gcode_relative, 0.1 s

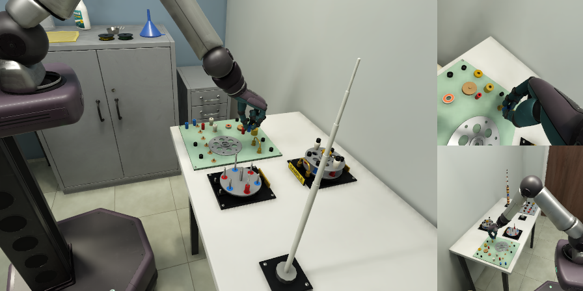R 592 -192 74, 0 -1 -100, 98 -21 0, 4, tips 15 38 125, 24 55 126, 6 57 125, -10 41 60, -21 40 55. Base. Camera 151 -760 486, 42 71 -57, 87 -48 4

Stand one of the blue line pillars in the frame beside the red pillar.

G91 G1 X-16.8 Y-15.8 Z4.7 A0.0 B0.0 C0.0 S0.0
M100 (ring) -0.9 1.6 -2.3
